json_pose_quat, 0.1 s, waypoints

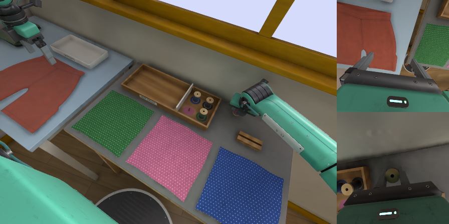R 735 -185 42, 42 1 -91, 1 -100 0, 32. L 406 562 218, 0 0 -100, 0 -100 0, 110. Base. Camera 203 -83 609, 51 24 -83, 51 -86 6
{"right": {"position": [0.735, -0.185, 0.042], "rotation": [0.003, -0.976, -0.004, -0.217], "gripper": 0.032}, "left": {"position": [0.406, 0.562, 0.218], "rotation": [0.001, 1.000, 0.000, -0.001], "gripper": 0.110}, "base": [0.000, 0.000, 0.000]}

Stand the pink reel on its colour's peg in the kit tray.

{"right": {"position": [0.730, -0.176, 0.082], "rotation": [0.004, -0.976, -0.004, -0.217], "gripper": 0.000}, "left": {"rotation": [0.000, 1.000, 0.000, -0.001]}, "base": [0.000, 0.000, 0.001]}
